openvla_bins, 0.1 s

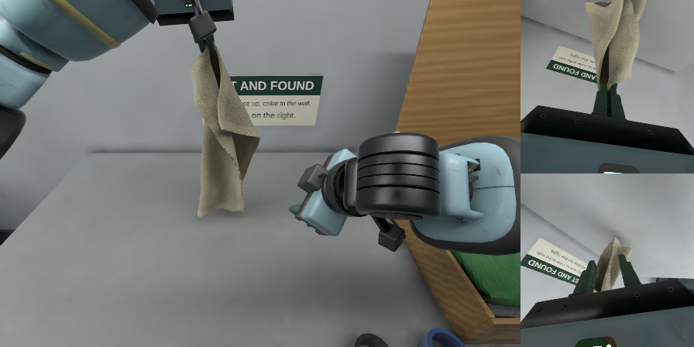R 76 45 427, -25 19 95, -52 80 -30, 40. L -97 -233 433, -1 18 98, -100 9 -3, 3. Base. Head 0 40. Camera 604, 0 -77 -64

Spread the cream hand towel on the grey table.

118 120 125 136 131 136 92 128 128 128 128 128 128 12 128 128 128 128 128
